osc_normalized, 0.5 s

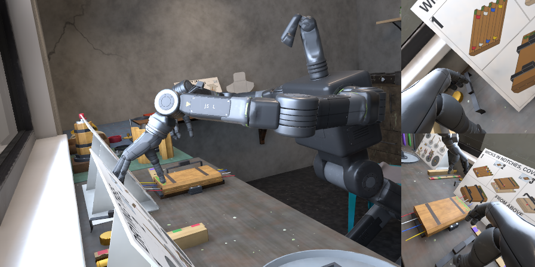R 505 -215 144, -11 39 -91, 77 61 17, 68, tips 15 5 125, 23 88 125, 6 88 125, -10 40 67, -21 39 60. L 717 153 108, 1 -1 -100, -99 14 -1, 96, tips 15 8 124, 21 -102 125, 4 -103 126, -13 -103 121, -28 -102 104. Base. Camera 793 1083 390, -26 -95 -18, -95 28 -12

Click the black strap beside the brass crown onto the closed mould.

[0.006, -0.162, 0.032, -0.054, 0.249, -0.319, -0.42, 0.000, 0.000, 0.000, 0.000, 0.000, 0.000, 0.000, 0.000, 0.000, 0.000, 0.000, 0.000, 0.000, 0.000, 0.000, 0.300, 0.052, 0.008, 0.136, -0.003, -0.098, -0.99, 0.000, 0.000, 0.000, 0.000, 0.000, 0.000, 0.000, 0.000, 0.000, 0.000, 0.000, 0.000, 0.000, 0.000, 0.000, 0.000, 0.000, 0.000]
